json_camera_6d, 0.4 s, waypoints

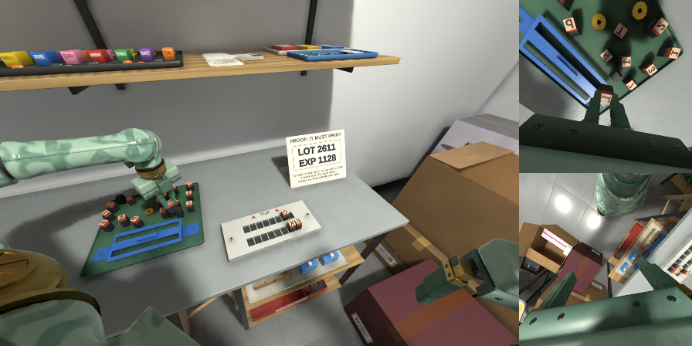R 287 187 224, 0 77 64, -90 -28 33, 110. L -289 92 553, 0 76 65, 60 -52 61, 17. Base. Head 26 40. Camera 1344, 0 -76 -64
{"right": {"position": [0.287, 0.187, 0.224], "rotation": [-0.434, 0.576, -0.693, -0.901, -0.277, 0.334], "gripper": 0.110}, "left": {"position": [-0.289, 0.092, 0.553], "rotation": [-0.803, -0.386, 0.454, 0.595, -0.517, 0.615], "gripper": 0.017}, "base": [0.000, 0.000, 0.000], "head": [0.449, 0.700]}

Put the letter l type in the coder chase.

{"right": {"position": [0.287, 0.186, 0.224], "rotation": [-0.434, 0.576, -0.693, -0.901, -0.278, 0.333], "gripper": 0.110}, "left": {"position": [-0.187, 0.089, 0.551], "rotation": [-0.375, -0.597, 0.709, 0.927, -0.239, 0.289], "gripper": 0.000}, "base": [0.000, 0.000, 0.000], "head": [0.448, 0.700]}
